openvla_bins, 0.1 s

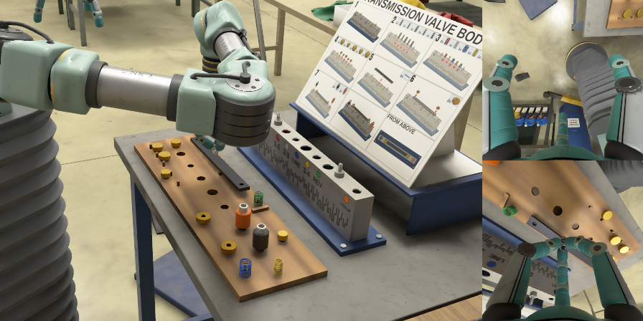R -50 -37 1191, -4 88 47, -60 -40 69, 7, tips 0 -11 146, 11 6 146, -10 5 146. L -382 -336 1357, -4 88 48, 79 32 -52, 142, tips 0 82 147, 71 -41 147, -71 -41 147. Base. Camera 644, 4 -88 -48

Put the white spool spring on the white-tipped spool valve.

145 123 130 127 148 138 0 128 128 128 128 128 128 128 128 128 128 128 128 128 128 128 255 128 128 128 128 128 128 128 128 128 128 128 128
